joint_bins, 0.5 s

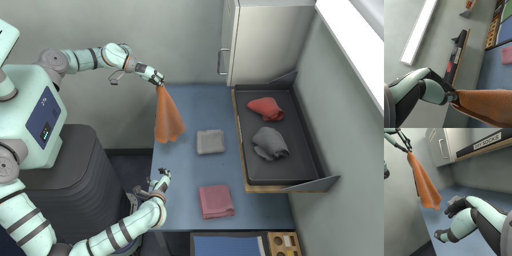R joints 34 44 -34 88 133 -69 19, 441 -104 202, -52 69 -50, 80 60 0, 40, tips 13 13 104, 18 65 105, 3 66 105. L joints 56 51 -26 136 76 -123 75, 462 171 419, 49 22 -85, -83 42 -37, 0, tips 16 -31 105, 18 -43 106, 3 -41 104. Torso joints 337. Base. Camera 606 -588 1072, -2 63 -77, 100 1 -2

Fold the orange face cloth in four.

128 128 128 129 128 128 128 127 128 128 128 128 128 128 128 128 128 142 129 106 126 128 97 118 0 128 128 128 128 128 128 128 128 128 127 128 128 128
